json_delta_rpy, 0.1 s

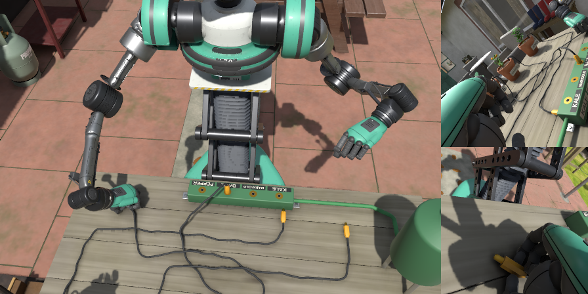R 500 -291 -5, -2 -2 -100, -75 66 0, 5, tips 17 31 106, 18 60 107, 6 43 74, -10 40 66, -21 39 60. L 401 347 196, 28 -30 -91, -61 68 -41, 18, tips 17 -24 106, 17 -70 108, 6 -43 74, -10 -40 66, -21 -39 60. Base. Camera 1066 112 1035, -62 -10 -78, -11 99 -4

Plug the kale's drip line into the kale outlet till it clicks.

{"right": {"grip": 0.05, "thumb": {"thumb_x": -0.2, "thumb_y": -2.6, "thumb_z": 0.0}, "index": {"index_x": 0.0, "index_y": 2.7, "index_z": 0.9}}, "left": {"grip": 0.19}}
